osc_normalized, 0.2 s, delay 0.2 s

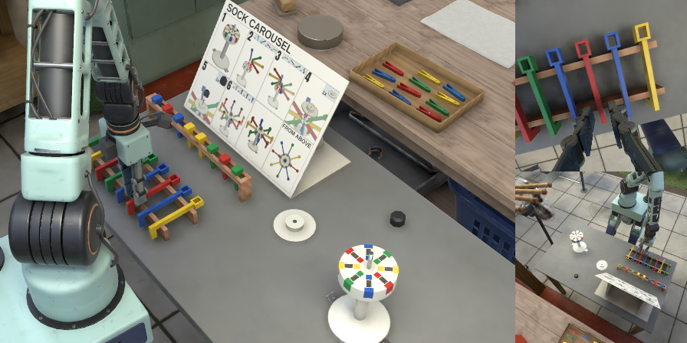R 266 289 66, -1 -1 -100, 7 -100 1, 24. Base. Camera -121 -688 1152, 41 57 -71, 82 -58 0

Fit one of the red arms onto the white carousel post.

[0.000, 0.001, -0.003, 0.000, 0.000, 0.000, 0.65, 0.000, 0.000, 0.000]
